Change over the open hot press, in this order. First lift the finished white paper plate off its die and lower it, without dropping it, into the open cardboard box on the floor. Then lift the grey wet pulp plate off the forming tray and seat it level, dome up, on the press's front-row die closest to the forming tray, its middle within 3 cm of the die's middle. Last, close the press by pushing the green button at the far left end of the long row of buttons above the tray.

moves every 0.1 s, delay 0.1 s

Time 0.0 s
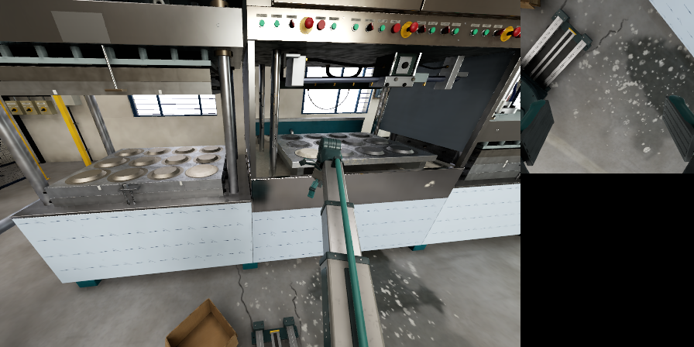C526 R564606424490599510558497581096e565561396

hold
B505500500
B517500500
B533500500
B546499500
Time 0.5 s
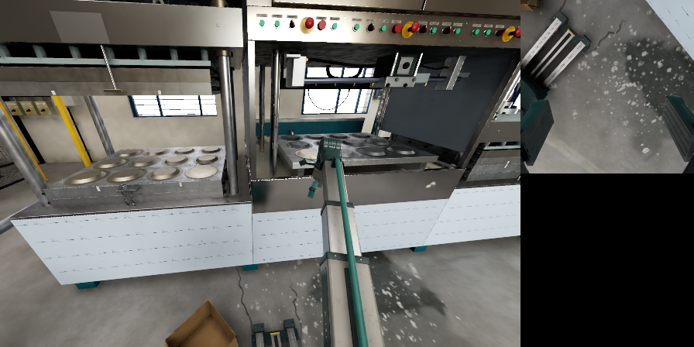C526 R564606424490599510558497581096e565561396

B553499499
B553500499
B546500500
B534500500
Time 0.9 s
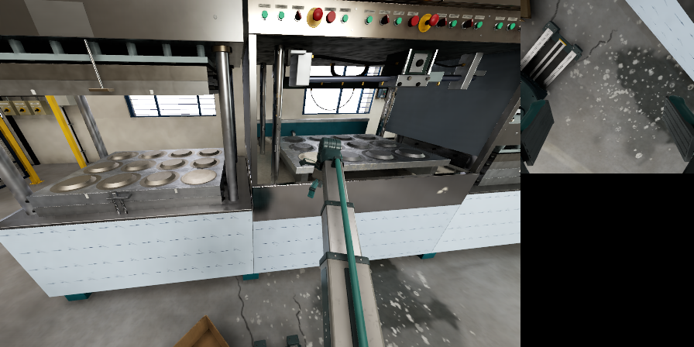C526 R564607424490599510558497581096e566561395

B517500500
hold
hold
hold
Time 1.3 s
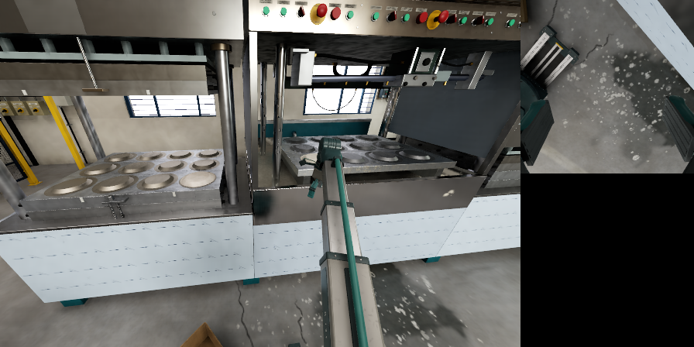C526 R564606424490599510558497581096e565561396

hold
hold
R498501501501500500460
R486509506503501501460
R472518513506501502460
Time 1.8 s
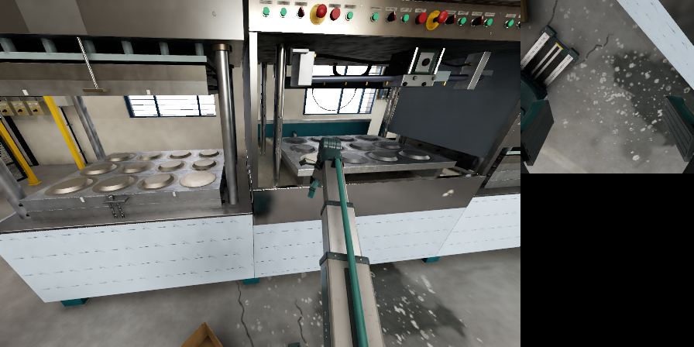C526 R564607424490599511558497581095e565562396

R457527519510502503460
R447532523512502503460
R441533524514503504460
R437532524515503505462
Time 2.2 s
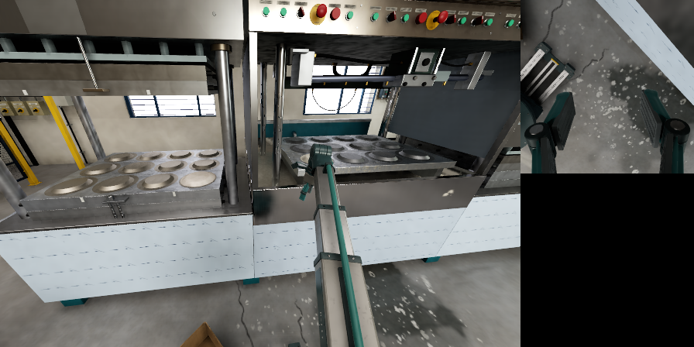C526 R550615430488597521560491580047e553571395

R435529524515503507500
R433525523515503508500
R431521523515503509500
R430518523515503509500
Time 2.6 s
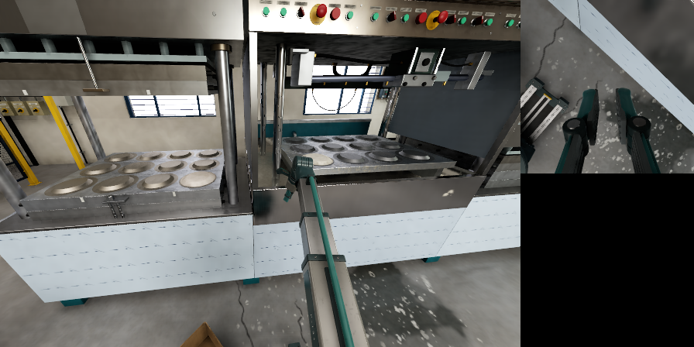C526 R530624437482592536563483575016e538582393

R429514523515503510500
R428510523515503511500
R427505523514503512500
R427502523514502513500
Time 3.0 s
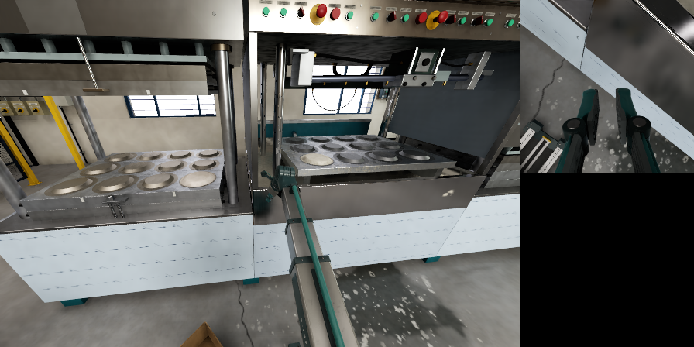C526 R507629445475582551568478570016e522590392

R427498523513502514500
R428495523513502514500
R428492523512502514500
R428489522512502515500
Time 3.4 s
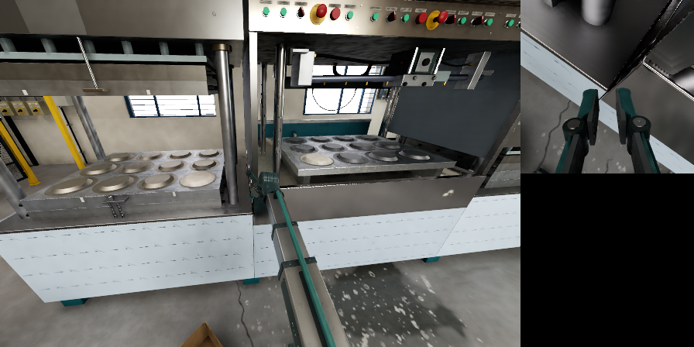C526 R484628452465570562573479565016e508595393

R427487522511502515500
R427485521511501515500
R428483520511501516500
R428482518510501516500
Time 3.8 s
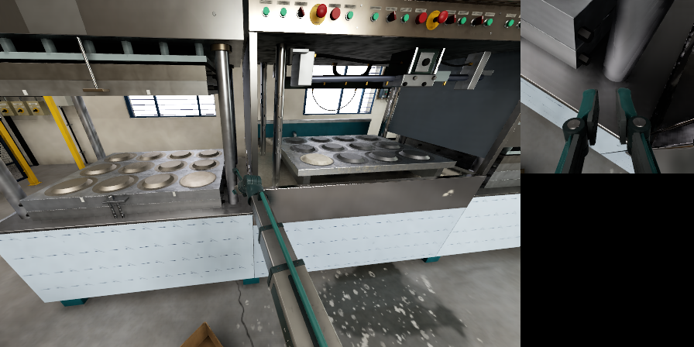C526 R458623460455554571578484561016e492598396

R429480516509501516500
R428479515509500516500
R430477513509500516500
R433478511508500516500
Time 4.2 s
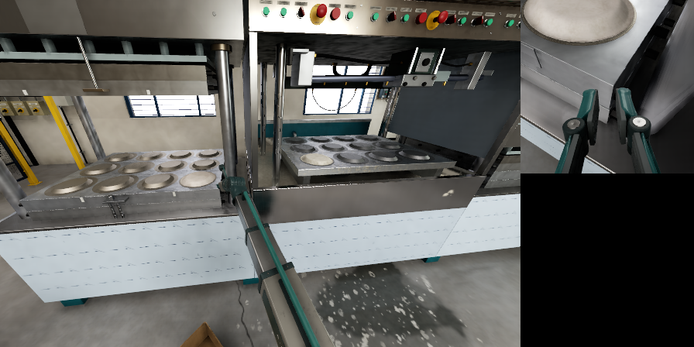C526 R438618464449540576580491559016e475600399

R441480509507500515500
R452484507506499512500
R469489504504499508500
hold
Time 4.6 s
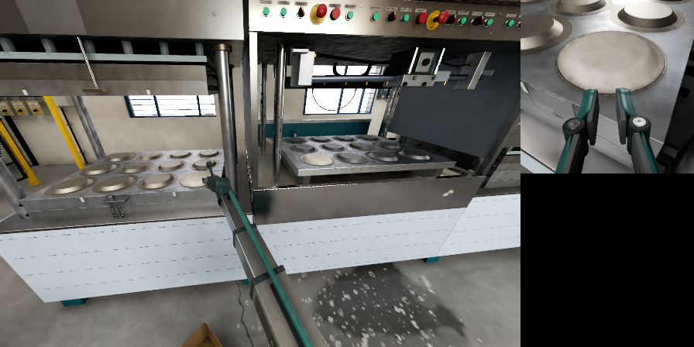C526 R420612467444526578581499559016e463601401

hold
hold
R499500500
hold
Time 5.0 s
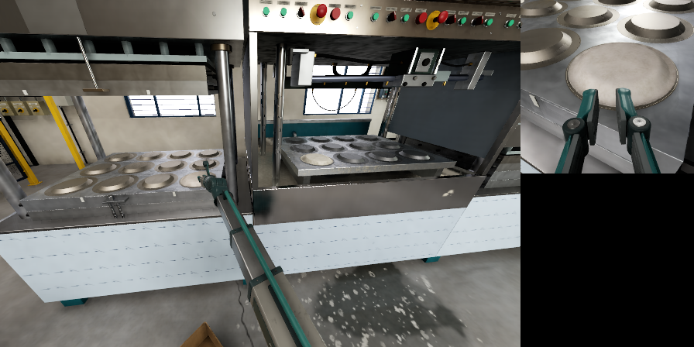C526 R417611467443524578581500559016e462602401

R499502502
R496512509
R493525517
R490536524
R488541527
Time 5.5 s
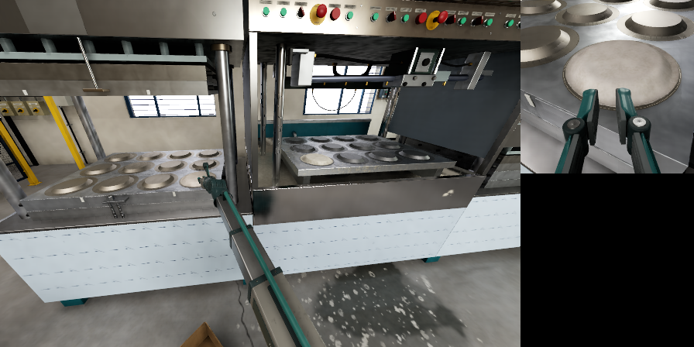C526 R415619472442524578581500559016e460607405

R489538525
R491532521
R494524514
R496519509
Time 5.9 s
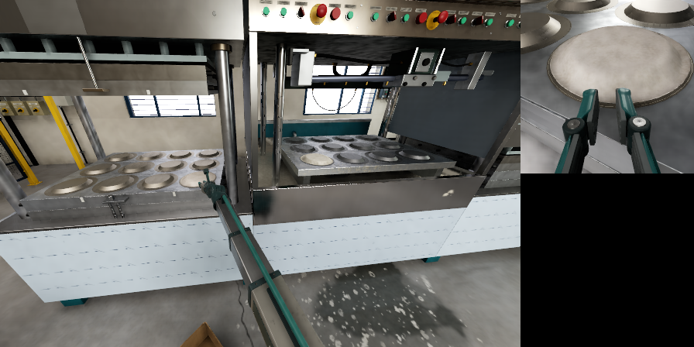C526 R412628478442524578581500559016e457616412

R498515505
R499513504
R499509502
hold
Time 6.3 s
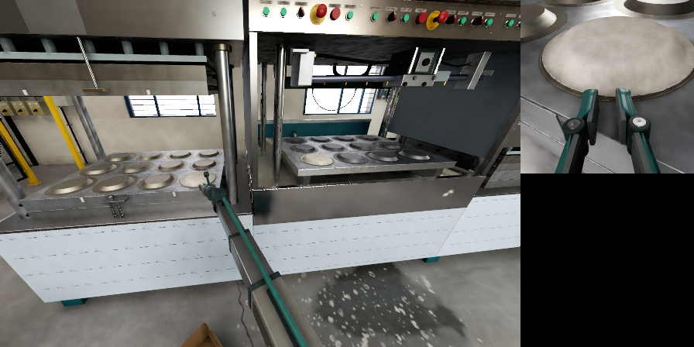C526 R412631480442523578581500559016e456620413

R499506501499501499500
hold
hold
hold
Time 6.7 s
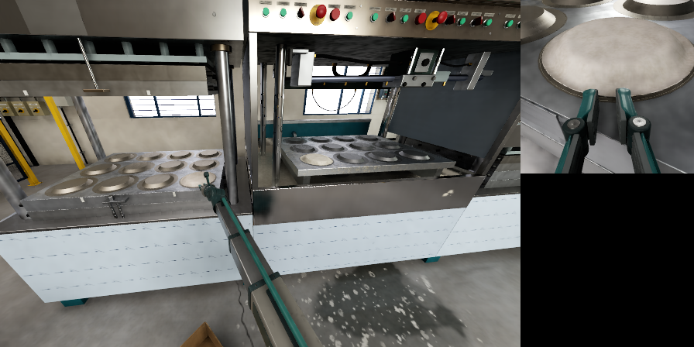C526 R412631480443523579581500559016e456620413

hold
R499503505
R497501508
R495501513
R493501516
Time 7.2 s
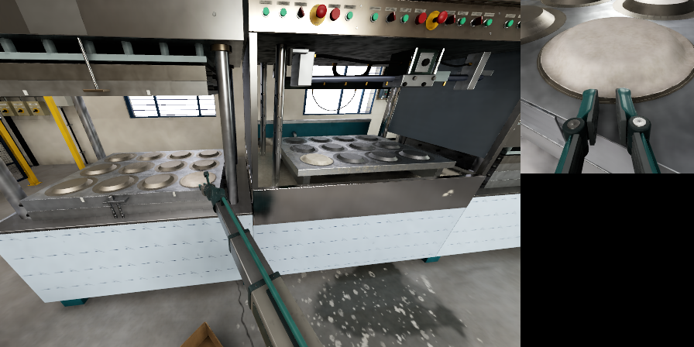C526 R411631481443524579581500559016e455619414

R492501517
R491501517
R491501516
R491500515
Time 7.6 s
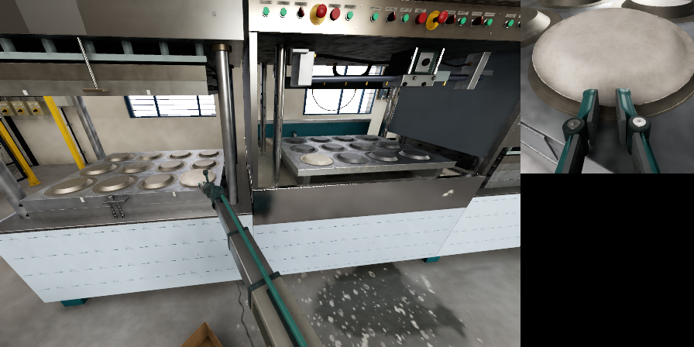C526 R409631486443524579581500559016e453619419

R492498514
R493494513
R492493513
R492492513
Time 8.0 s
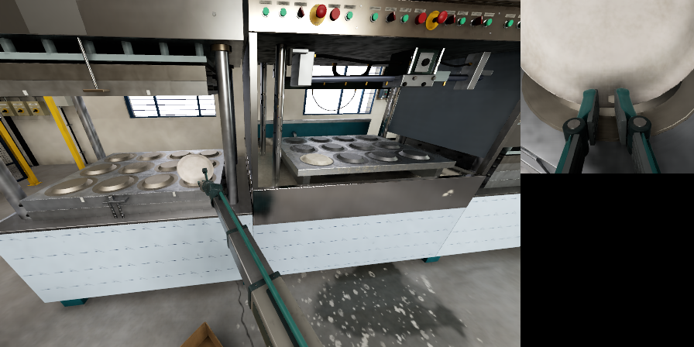C526 R407630490443525579581500558016e451618423

R493494510
R495497507
hold
hold
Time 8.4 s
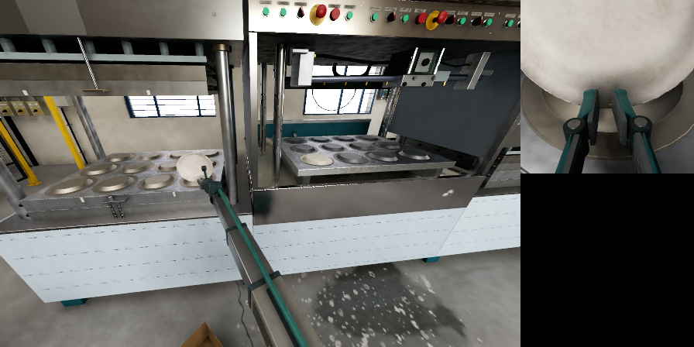C526 R406628492444525579581500558015e450616425

hold
hold
R497499502
R497498502
R498496502
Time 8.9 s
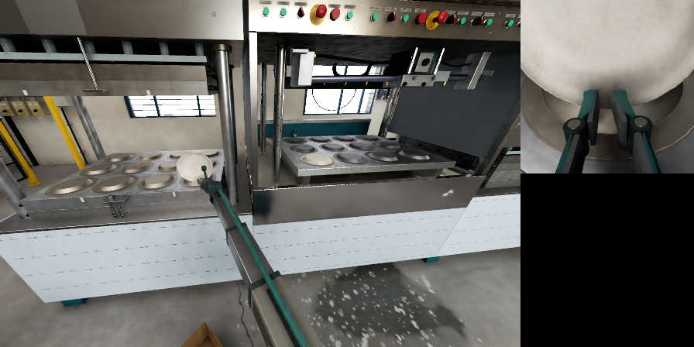C526 R406627492444525579581500558015e449616425

R498494502
R499492501
R501490499
R506489490
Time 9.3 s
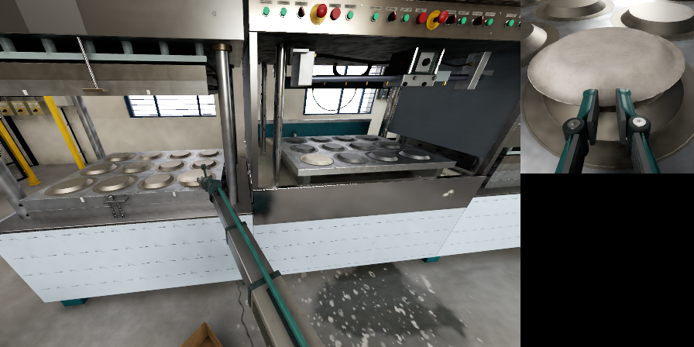C526 R406625492443524579581500558016e449614426

R510490483
R509493483
hold
hold
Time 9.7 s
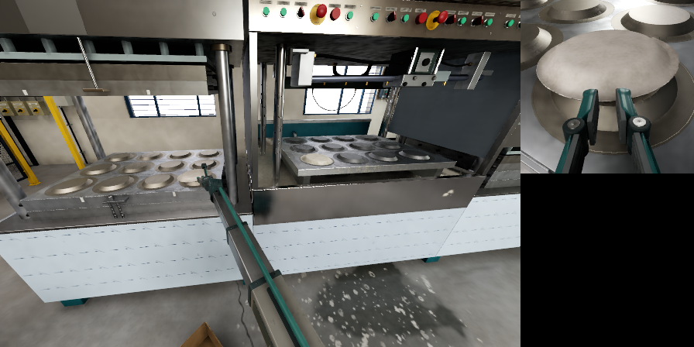C526 R408623488443525579581500558016e452611421

hold
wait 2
R495499496501499492508
R489497491501497483500
R483496486502496473500
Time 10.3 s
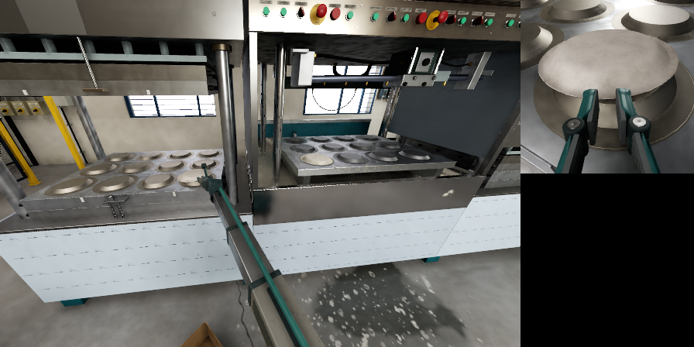C526 R407622486444528578580494559018e450610420

R480496484503497467500
R478497484503498464500
R477497485504499463500
R477499488505501463500
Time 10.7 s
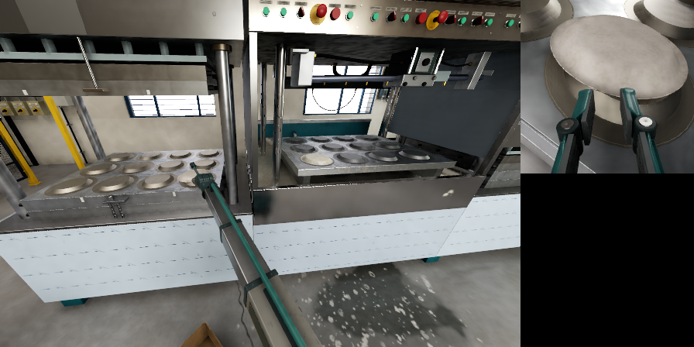C526 R400621481455544578570463561024e439600416

R477501490506502463500
R477501493508504463500
R476502495509506464500
R476503498511507464500
